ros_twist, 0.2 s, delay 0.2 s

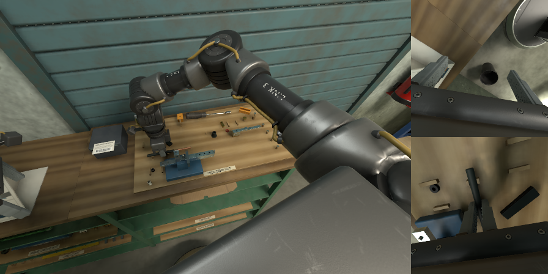R 552 -57 30, 1 1 -100, 97 -22 0, 10. L 469 303 191, 0 0 -100, -97 -23 0, 110. Base. Head -27 50. Camera 119 -35 597, 57 -29 -76, -45 -89 0

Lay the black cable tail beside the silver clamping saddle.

right_twist: {linear: {x: -0.001, y: -0.001, z: 0.150}, angular: {x: 0.00, y: 0.00, z: 0.00}}
right_gripper: {position: 0.000}
left_twist: {linear: {x: 0.000, y: 0.000, z: 0.000}, angular: {x: 0.00, y: 0.00, z: 0.00}}
left_gripper: {position: 0.110}
cmd_vel: {linear: {x: 0.000, y: 0.000}, angular: {z: 0.00}}
head: {pan: 0.00, tilt: 0.00}
